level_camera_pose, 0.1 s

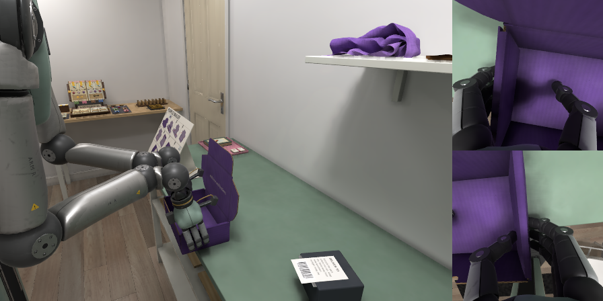R -92 554 679, 20 97 10, 40 2 -92, 16, tips 0 -25 143, 23 9 146, 0 9 146, -23 8 146. L -135 567 882, 24 95 21, 46 8 -88, 84, tips 0 52 144, 23 -50 147, 0 -50 147, -23 -51 147. Base. Camera 591, 0 36 93, 100 1 0
R477638420520597510540502408016t500500500i500500500m500500500r500500500 L466642470524595521546508412084t500500500i500500500m500500500r500500500 B500500500

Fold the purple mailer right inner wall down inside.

R477641419519598509540500408016t500499500 L465645470521595523545512411091t500506501r500501500
